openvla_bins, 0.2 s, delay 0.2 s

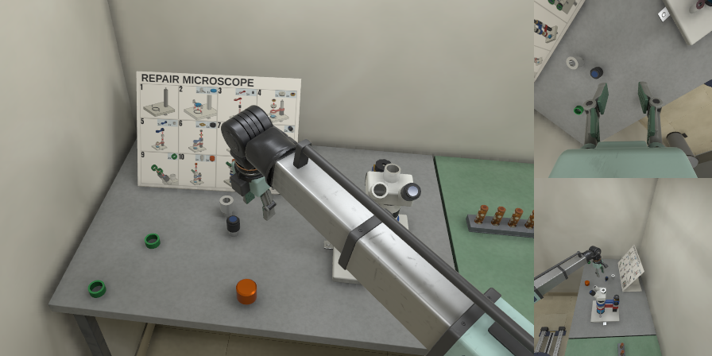R -17 56 1011, 7 60 80, 70 54 -47, 49. Base. Camera 891, 1 -74 -67

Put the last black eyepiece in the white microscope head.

114 132 152 118 121 125 131 128 128 128
